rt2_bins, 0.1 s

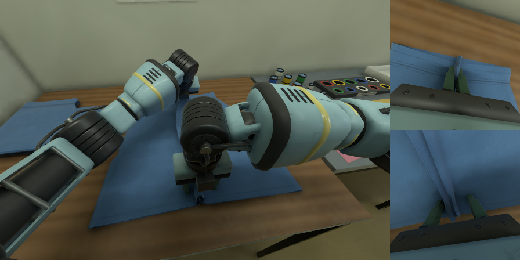R 401 21 14, 1 0 -100, 30 -96 0, 57. L 777 139 18, 49 15 -86, 29 -96 0, 6. Base. Head 8 45. Camera 231 11 383, 70 10 -71, 14 -99 0

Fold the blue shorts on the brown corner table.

0 129 127 128 129 128 128 134 128 128 128 128 128 128 246 128 128 128 128 128
